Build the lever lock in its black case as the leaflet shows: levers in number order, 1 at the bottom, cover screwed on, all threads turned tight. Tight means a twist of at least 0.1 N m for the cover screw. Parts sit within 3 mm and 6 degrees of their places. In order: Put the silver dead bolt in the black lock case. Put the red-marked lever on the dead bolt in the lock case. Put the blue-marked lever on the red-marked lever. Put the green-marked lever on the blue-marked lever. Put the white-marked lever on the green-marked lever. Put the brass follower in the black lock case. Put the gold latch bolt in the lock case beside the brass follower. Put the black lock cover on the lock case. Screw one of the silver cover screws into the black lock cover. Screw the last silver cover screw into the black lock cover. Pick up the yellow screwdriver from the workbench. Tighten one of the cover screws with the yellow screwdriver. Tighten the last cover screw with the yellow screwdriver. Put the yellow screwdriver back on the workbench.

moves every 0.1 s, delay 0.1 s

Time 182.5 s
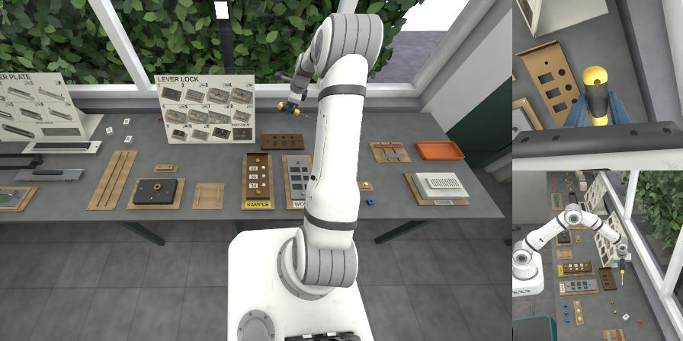C557 R542654432489599513520490597033e543549348

R547522523494490494500
R546522524495490495500
R545522525496491495500
R539523525498492495500
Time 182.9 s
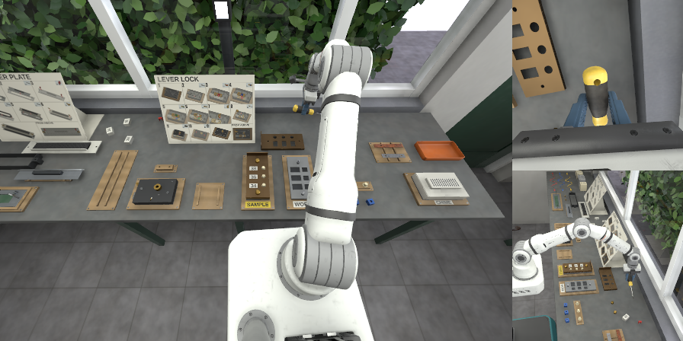C557 R559662441494600503507498600033e550563356

R532524522499494496500
R519526514500496497500
R508528506
R501524501
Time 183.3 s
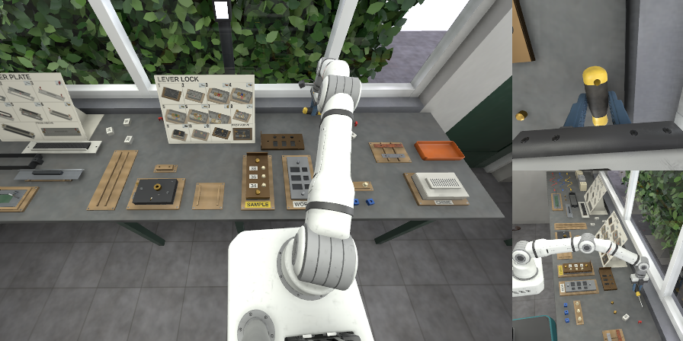C557 R572673449499600499498501600033e555584363

R500516500
R500511500
R500507500
R500504500
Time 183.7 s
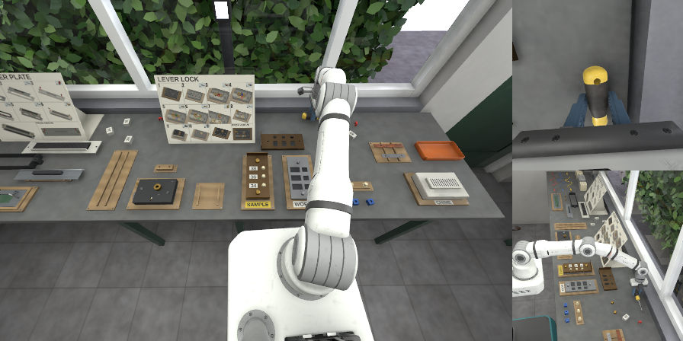C557 R573681450500600500497500600033e555589365

hold
hold
R499501499500500501516
hold
